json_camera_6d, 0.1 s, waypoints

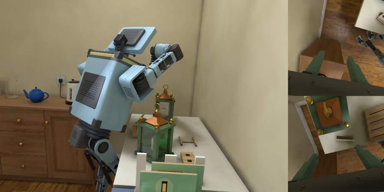R 82 -153 1711, -5 97 24, -5 23 -97, 93. L -179 -251 1977, -5 97 23, 0 23 -97, 55. Base. Camera 622, 5 -97 -24
{"right": {"position": [0.082, -0.153, 1.711], "rotation": [0.998, 0.059, -0.035, -0.048, 0.233, -0.971], "gripper": 0.093}, "left": {"position": [-0.179, -0.251, 1.977], "rotation": [0.999, 0.049, 0.015, 0.003, 0.235, -0.972], "gripper": 0.055}, "base": [0.000, 0.000, 0.000]}

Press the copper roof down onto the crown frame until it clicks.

{"right": {"position": [0.054, -0.164, 1.708], "rotation": [0.998, 0.060, -0.033, -0.046, 0.238, -0.970], "gripper": 0.100}, "left": {"position": [-0.179, -0.251, 1.977], "rotation": [0.999, 0.049, 0.009, -0.003, 0.237, -0.972], "gripper": 0.055}, "base": [0.000, 0.000, 0.000]}
